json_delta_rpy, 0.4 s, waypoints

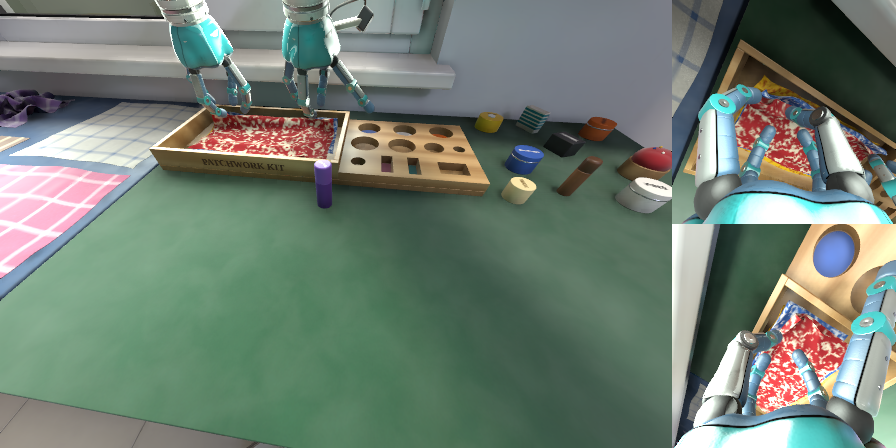R 593 -39 847, 24 -7 -97, -84 49 -24, 21, tips 0 -12 123, 98 0 107, 0 23 123, -32 0 123. L 636 128 842, 22 -6 -97, 86 -46 22, 21, tips 0 11 123, 40 0 123, 0 -23 123, -32 0 124. Base. Head -8 48. Camera 156 -11 1005, 66 -9 -74, -14 -99 0

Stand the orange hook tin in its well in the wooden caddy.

{"right": {"position": {"x": -4.4, "y": -2.1, "z": 26.0}, "thumb": {"thumb_x": 0.0, "thumb_y": 0.1, "thumb_z": -0.6}, "index": {"index_x": 0.9, "index_y": 0.0, "index_z": -0.9}, "middle": {"middle_x": 0.0, "middle_y": 0.1, "middle_z": 0.0}, "ring": {"ring_x": 0.3, "ring_y": 0.0, "ring_z": -0.1}}, "left": {"position": {"x": -3.4, "y": 2.7, "z": 26.0}, "grip": 0.16, "index": {"index_x": 0.4, "index_y": 0.0, "index_z": 0.2}, "middle": {"middle_x": 0.0, "middle_y": 0.1, "middle_z": 0.0}, "ring": {"ring_x": 0.0, "ring_y": 0.0, "ring_z": -0.1}}}
